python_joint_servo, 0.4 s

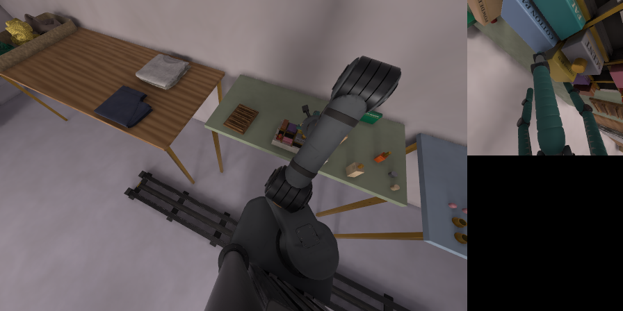R joints -44 55 35 138 1 -47 104, 642 61 105, 73 -1 -68, -68 0 -73, 91. Torso joints 759. Base. Camera -2 196 753, 42 20 -89, 43 -90 0
arm.servo_j([-0.774, 0.959, 0.604, 2.412, 0.012, -0.816, 1.809])
arm.gripper.move(0.091)
torso.move(0.759)
base.move(0.000, 0.000, 0.000)

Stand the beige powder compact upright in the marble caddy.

arm.servo_j([-0.798, 0.991, 0.460, 2.395, -0.100, -0.634, 1.823])
